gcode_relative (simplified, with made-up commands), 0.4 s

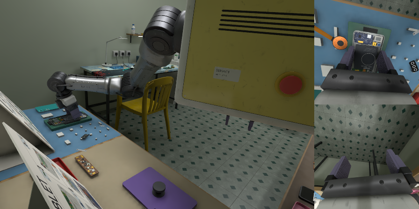R 448 -35 908, 0 0 -100, 0 -100 0, 94. L 144 716 890, 29 -11 -95, -36 -93 0, 60. Base. Camera -499 28 1310, 87 34 -37, 40 -91 9

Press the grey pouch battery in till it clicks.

T2 G91 G1 X-11.1 Y4.3 Z-3.4 A5.6 B14.1 C0.7 S21.8
